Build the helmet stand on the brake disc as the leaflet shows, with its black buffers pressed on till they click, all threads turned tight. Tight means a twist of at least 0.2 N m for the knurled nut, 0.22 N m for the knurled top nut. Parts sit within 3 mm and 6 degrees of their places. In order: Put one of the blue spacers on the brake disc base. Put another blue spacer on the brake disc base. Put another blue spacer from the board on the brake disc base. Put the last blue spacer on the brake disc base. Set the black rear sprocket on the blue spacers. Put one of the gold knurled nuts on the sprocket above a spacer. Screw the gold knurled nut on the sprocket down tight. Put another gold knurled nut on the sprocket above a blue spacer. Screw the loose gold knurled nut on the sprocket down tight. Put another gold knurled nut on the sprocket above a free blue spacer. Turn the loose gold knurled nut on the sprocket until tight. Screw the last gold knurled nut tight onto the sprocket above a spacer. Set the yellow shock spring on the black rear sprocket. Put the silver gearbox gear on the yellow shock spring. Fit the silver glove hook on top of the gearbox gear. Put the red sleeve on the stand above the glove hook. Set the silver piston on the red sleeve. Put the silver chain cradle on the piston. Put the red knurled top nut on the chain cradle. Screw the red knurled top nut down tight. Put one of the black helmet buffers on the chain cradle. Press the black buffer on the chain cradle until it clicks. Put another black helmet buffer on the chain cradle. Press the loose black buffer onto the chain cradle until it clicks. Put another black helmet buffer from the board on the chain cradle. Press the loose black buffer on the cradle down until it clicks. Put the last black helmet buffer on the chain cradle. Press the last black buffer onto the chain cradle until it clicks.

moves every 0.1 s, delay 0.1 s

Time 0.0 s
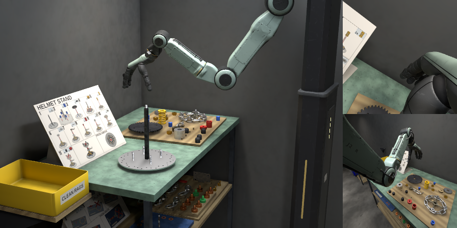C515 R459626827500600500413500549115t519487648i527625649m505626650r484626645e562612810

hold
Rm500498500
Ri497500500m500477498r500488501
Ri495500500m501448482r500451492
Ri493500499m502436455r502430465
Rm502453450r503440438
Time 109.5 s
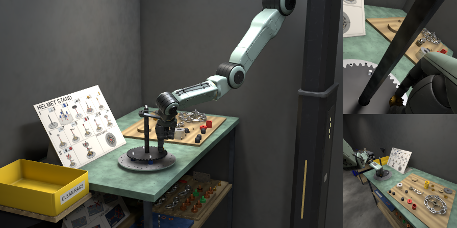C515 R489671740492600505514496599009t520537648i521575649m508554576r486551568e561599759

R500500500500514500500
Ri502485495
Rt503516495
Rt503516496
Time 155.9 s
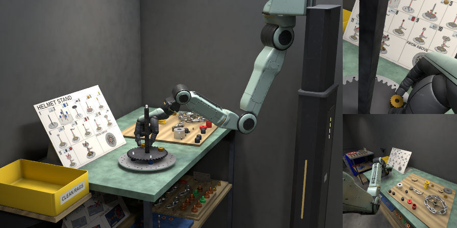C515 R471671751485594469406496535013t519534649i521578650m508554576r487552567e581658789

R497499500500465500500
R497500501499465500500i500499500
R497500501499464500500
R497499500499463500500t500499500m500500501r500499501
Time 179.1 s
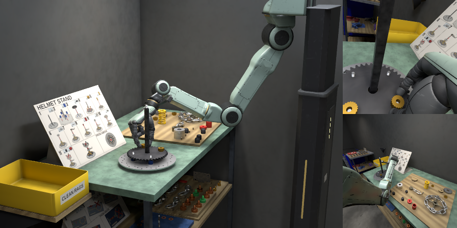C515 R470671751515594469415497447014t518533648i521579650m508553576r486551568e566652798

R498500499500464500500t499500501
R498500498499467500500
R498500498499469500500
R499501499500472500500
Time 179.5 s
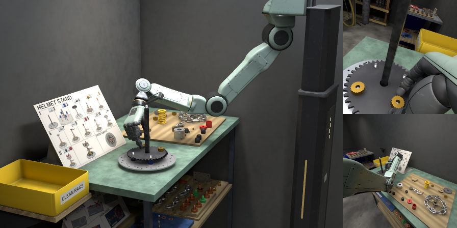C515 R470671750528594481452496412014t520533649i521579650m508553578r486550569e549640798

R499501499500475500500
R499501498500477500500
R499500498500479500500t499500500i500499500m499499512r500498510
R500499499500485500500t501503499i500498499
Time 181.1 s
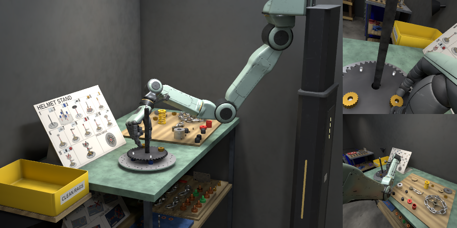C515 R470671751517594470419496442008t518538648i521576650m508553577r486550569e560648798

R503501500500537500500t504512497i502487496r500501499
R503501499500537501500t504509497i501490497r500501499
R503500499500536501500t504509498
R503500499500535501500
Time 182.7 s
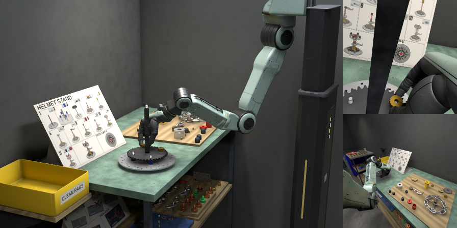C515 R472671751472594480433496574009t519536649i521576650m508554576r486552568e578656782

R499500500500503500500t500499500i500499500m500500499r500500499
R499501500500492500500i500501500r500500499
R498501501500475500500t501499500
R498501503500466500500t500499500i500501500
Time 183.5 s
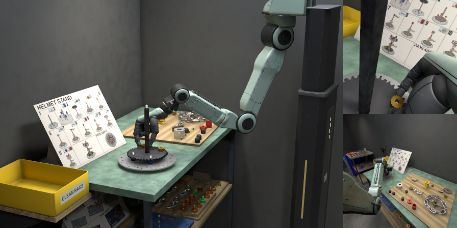C515 R471671751489594468403496522013t520534649i521578650m508554575r486552567e581659791

R497501501499464500500t498499500
R497501501499464500500
R497501500499463500500t497499499
R497501500500462500500
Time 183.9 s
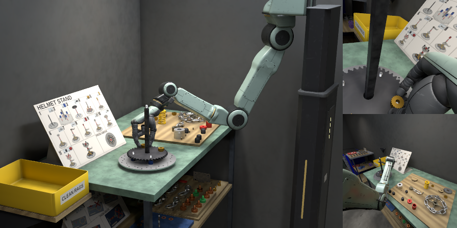C515 R470671751507594467405497469014t520533649i521578650m508554575r486552567e572656796

R497500499500463500500
R498500499499463500500
R499500499499465500500
R499500499499468500500
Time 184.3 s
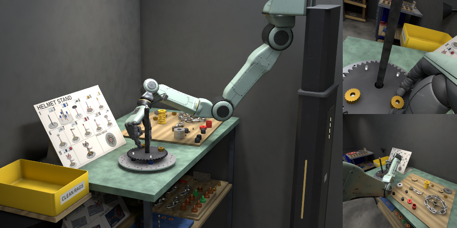C515 R470671751524594476436496423014t518533648i521578650m508554575r486552567e556646798

R499500498500470500500
R499500498500473500500t499500501
R499500498500476500500t500500501m500500501r500500501
R499500499500478500500t502501501i500501500m500499504r500499504
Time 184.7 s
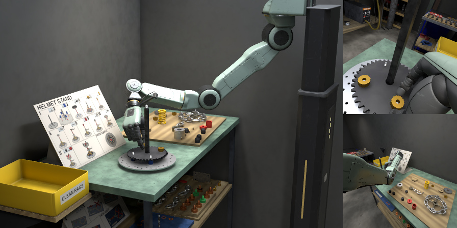C515 R470671750532594488474496404015t517532648i521578650m508554575r486552567e541632797

R500499499500481500500i500497500m500499514r500497512
R500499499500487500500t502504500r500497511
R500499499500496500500t501505499i500494499m500500508
R500499501500508500500t501514496i502487496m500500499r500500499
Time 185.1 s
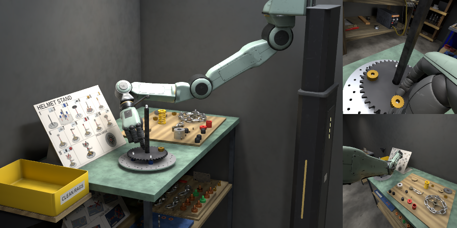C515 R470671750534594495498496400011t519534649i521577650m508552588r486548578e532619794

R501500502500517500500t502523493i503479493m500500496r500500496
R501499502500521500500t502521494i503481494
R501500502500523500500t505520494m500500496r500500497
R501501502500526500500t506518495i503483494m500500496r500500497
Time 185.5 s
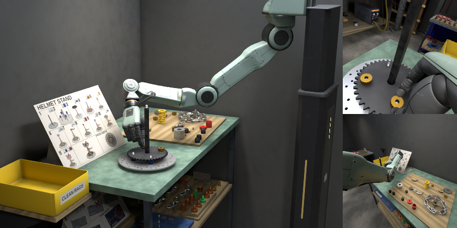C515 R470671750532594488473497404008t516537648i521575650m508552585r486548575e538629796

R501501502499528500500t505513497i502487496m500500496r500500497
R502500502499531500500t505512497i502488496m500500496r500501497
R502501502500534500500t504511498i501489497m500500496r500501497
R503501502500536500500t504510498i501490497r500501497
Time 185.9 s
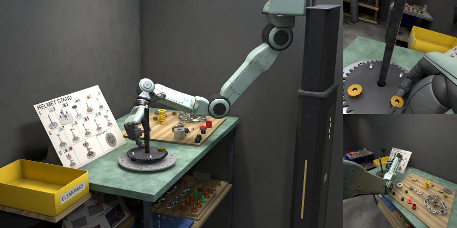C515 R470671751523594475434497425008t518536648i521575650m508552580r486549571e553643798

R503501501499537500500m500501497r500501497
R503501501499537500500t503509498i501491498r500501498
R503501501500537500500t503508498i501492498m500501498r500502498
R503501500501536500500t503507498i501493498
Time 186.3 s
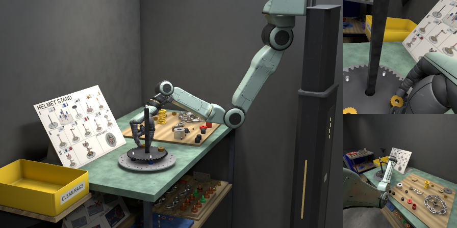C515 R470671751507594466404497471009t519537648i521576650m508553576r486550568e570654797

R503501499501535500500t503505499i501494498
R503500499501535501500
R503500499501535501500t503507499i501492498m500500501r500500501
R503500499500535500500t503512497i502488497
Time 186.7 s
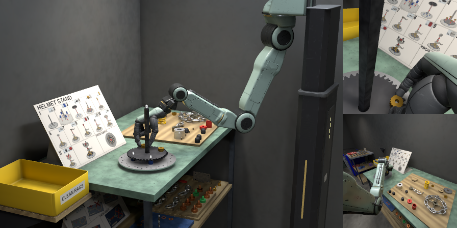C515 R471671751488594467403496524010t519536648i521576650m508554576r486552567e580659793

R502501498500536500500t503513496i502486496
R502500498501537500500
R502500498501530500500t501507498i500494498
R500500498501517500500t500500501i500501500
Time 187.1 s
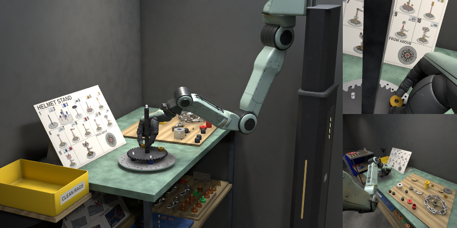C515 R471671751473594477428496570009t520536648i521575650m508554576r486552568e580657785

R499500500501498499500
R498500502501478499500t501499500i500501500
R498501502500467500500i500501500
R498501502500464500500t500499499i500501500
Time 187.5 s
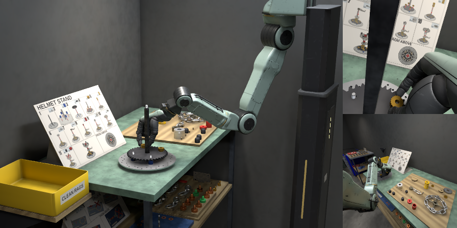C515 R471671751477594475420496560012t520534649i521577650m508554577r486552568e580657784

R498500502500465500500t499499500i500502500
R497500501500465500500t499498500i500501500
R497500501499465501500
R497500501499465501500
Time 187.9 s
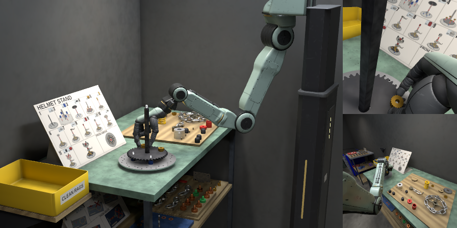C515 R471671751493594467401497512014t520533649i521579650m508554577r486552568e580658792

R497500501499465500500m500500501r500499501
R497501500500464500500
R497501499500463500500
R497500498499462500500
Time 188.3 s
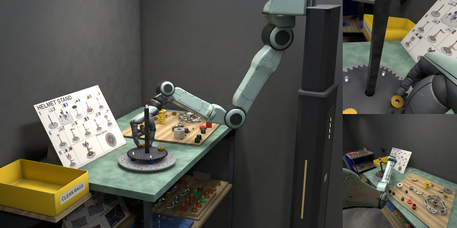C515 R470671751510594468408497460015t521533648i521579650m508554577r486551569e570655797

R497500499499462500500t498500500
R497500499499464500500
R498500498499467500500t498500500
R499500498500469500500
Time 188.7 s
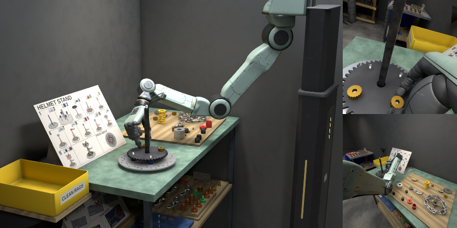C515 R470671751526594478443496418014t520533648i521579650m508554577r486551569e553644798

R499500498500472500500t498500500
R499500498500475500500
R499500499500478500500t498499500
R499500499500479500500t498500500i500499500m499499512r500498511
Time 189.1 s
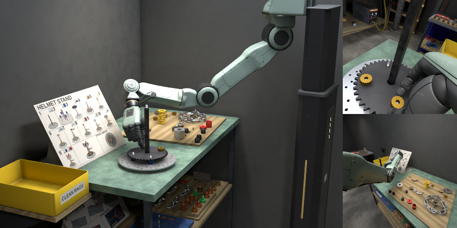C515 R470671750533594490480497402014t519533648i521579650m508554577r486551569e539629796

R500499499500485500500t500504500i500496500
R500499499500493500500t501505499i500494499r500499508
R500500500500505500500t501500500i500499500r500500502
R500500501500515500500t501504499i500496499
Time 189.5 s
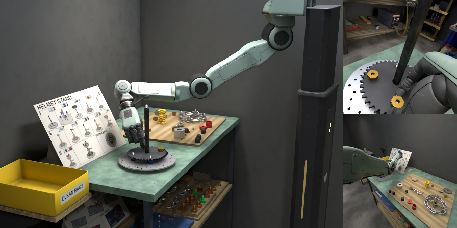C515 R470671750534594496497496400011t519534648i521576650m508553589r486549579e531618794

R501500502500520500500t502514497i502487497m500500497r500500497
R501500502500522500500t503523493i504478492m500500496
R502500502500525500500t504524493i504477492r500500496
R502501502499527500500t505522494i503479493m500500496r500500497
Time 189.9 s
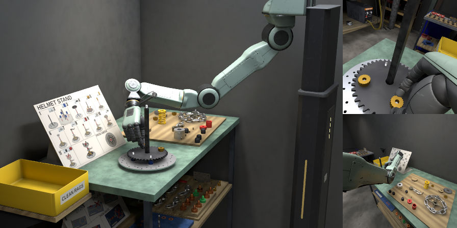C515 R470671750531594486467497406008t517537648i522575650m508553586r486549577e540631797

R502500502499530500500t505518495i502482494m500500496r500500497
R502501502500533500500t506516496i502483495r500500497
R502501502500535500500t506512497i501486496m500500496r500501497
R503501502500537501500t505510498i500489497r500501497
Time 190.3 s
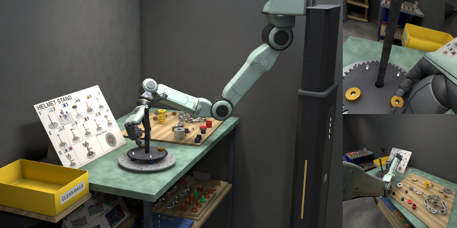C515 R470671751521594473428497431008t517537648i522575650m508553582r487549573e556645798

R503501501500537501500t504508498i500491497m500500496r500501497
R503501501500537500500t503506499i501493498m500500497r500501497
R503501500500536500500t503504499i501494498m500501498r500501498
R503501500500535500500t502505499
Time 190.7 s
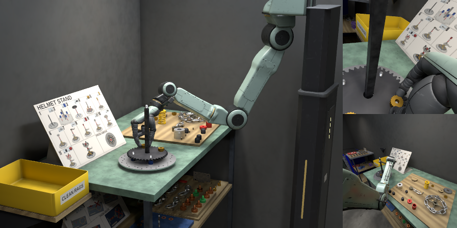C515 R470671751504594466402497480009t519536648i521576650m508553577r486550569e572655796

R503501499500535500500t502507499i501492498
R503500499501535500500t502509498i501489497
R503500499501535500500t502512497i502487496r500501499
R502501498501535500500t502511497m500500499
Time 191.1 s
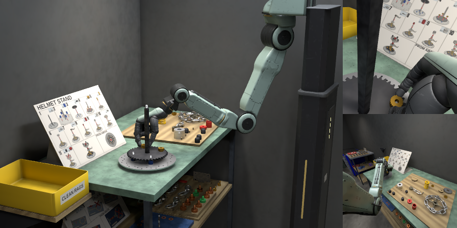C515 R471671751486594468406497533009t519536648i521576650m508554577r486551568e581659792

R502500498501536500500t502510497i502489497
R502500498501533500500
R501500499501519500500
Rt502513497i501487496
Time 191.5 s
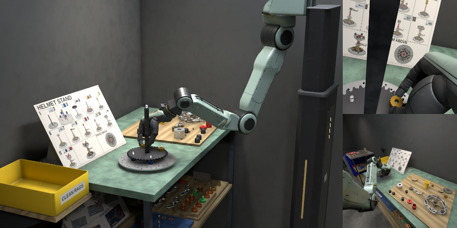C515 R471671751472593478432496573009t519536648i521576650m508554576r486552568e580657783

R500500500i502486496
R500500500501500499500
hold
Rt502512497i501488497
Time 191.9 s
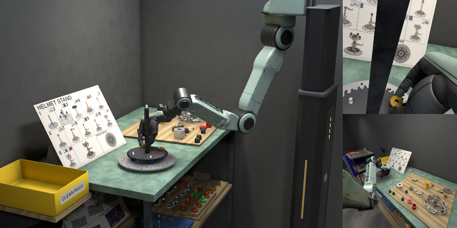C515 R471671751472594480433496574009t519536648i521575650m508554576r486552568e578656782

Rt501508498i500492498
R500500500500502500500t500502500i500498500
R500500500500499500500t500499500i501500500
R499501501500484500500i501500500
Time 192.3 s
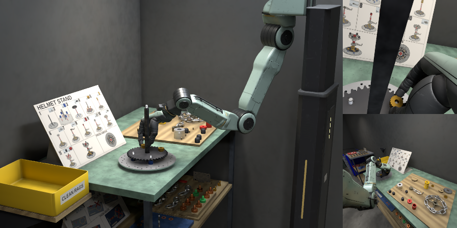C515 R471671751472594480434496575010t519536649i521576651m508554576r486552568e578656781

R498501502500470500500t500499500i500500499
R498501503500465500500t500499500i500500499
R498500502499464500500t499498500i500501500
R497500501499465501500i500501500
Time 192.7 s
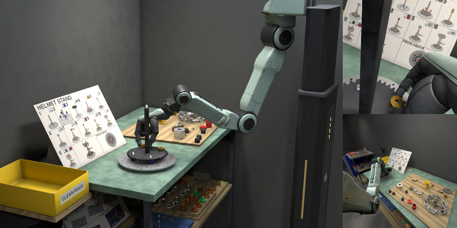C515 R471671751484594471409497541012t520534649i521578650m508554576r486552568e581658788

R497500501499465501500i500501500
R497500501500465500500t499498500
R497501501500464500500t498498500
R497501500499463500500
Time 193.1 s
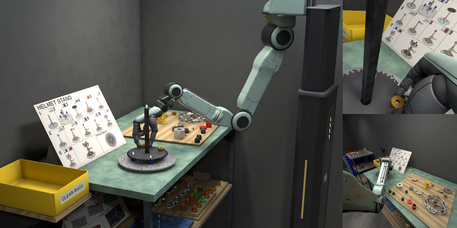C515 R471671751501594467401497489015t520533649i521579650m508554576r486552568e577657794

R497500500499463500500
R497500500499463500500
R497501499499463500500t498500500
R497501499499463500500
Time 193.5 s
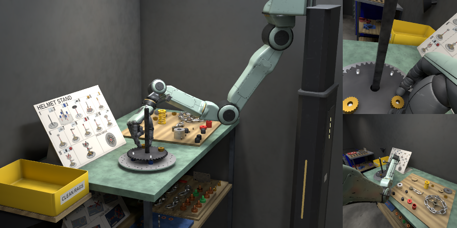C515 R470671751519594471421497438015t520532648i521579650m508554576r486552568e563650798

R498500498499466500500
R498500499500469500500
R499500499500472500500
R499500498499475500500
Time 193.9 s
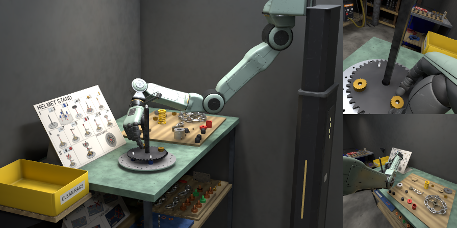C515 R470671751530594484460497408015t519532648i521579650m508554576r486552568e546637798

R499500498500477500500t501500500m500499505r500498504
R500499498500478500500i499500500m500499514r500497512
R500499498500484500500t501504500i499497500
R500499499500491500500t501504499i500496499m500500508r500499507
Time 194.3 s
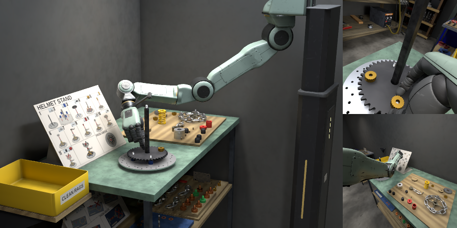C515 R470671750534594494494496400014t519532648i521579650m508552585r487549575e534622795

R500499501500502500500t502512497i502488497m500500499r500500499
R500500502500513501500t502520494i503482494m500500496r500500496
R501500502500520501500t503524492i503479492
R501500502500522500500m500500496r500500497
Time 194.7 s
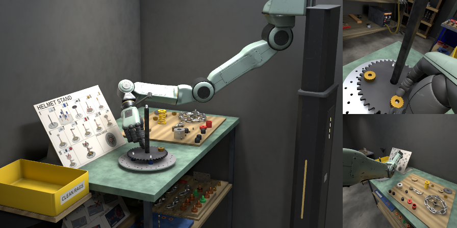C515 R470671750533594492486496401009t518535648i521575649m508552586r487549576e534623795

R501500502500525499500t505522493i504478492m500500496r500500497
R501500502499527500500m500500496r500500497
R502500502499529500500m500500496r500501497
R503500502500532500500m500500496r500501497
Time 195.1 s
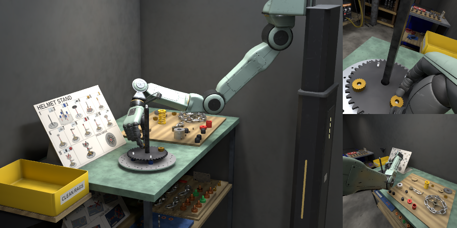C515 R470671751528594480449496414008t518537647i522575649m508553582r487549572e547638798

R503500502500535500500
R503500501500537500500m500501497r500501497
R503500501500537500500
R503500501500536501500
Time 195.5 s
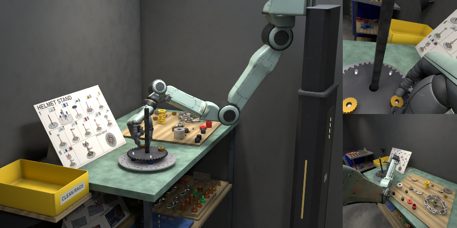C515 R470671751514594469412497452008t518537647i522575649m508553577r486550569e564651798

R503500500500536501500t506522493m500501499r500501499
R503500500500536500500
R503500500500535500500
R503500499501535500500
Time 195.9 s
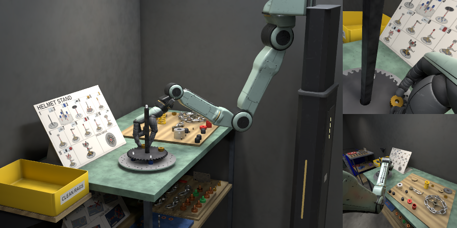C515 R471671751496594465400497504008t518537647i522575649m508554576r486551568e577658795

R503500499501535500500
R503500498501535500500t508521494i502478492
R502500497501536500500
R501500496501535500500t509519494i502480493
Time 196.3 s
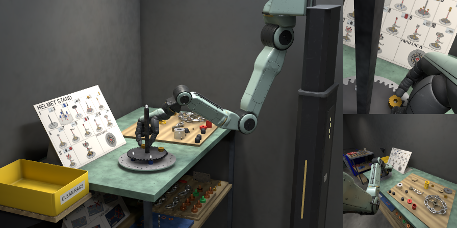C515 R471671752479594472416497554008t516538647i522575649m508554576r486551568e581658788

R500500497501522500500i502482494
R498500496501508500500t510518495i502484495
R498500497t510517495i502485495
Rt511516496
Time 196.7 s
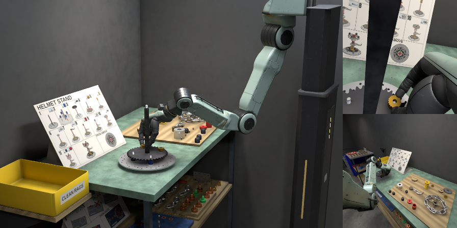C515 R472671752472594480434496575007t516538647i521574649m508554576r486551568e579656782

Rt508512497i501489497
R498500497500501500500t502504499i500496499
Rt499500500i500501500
R497501498500488499500t500499500
R496501500501474499500t501499500
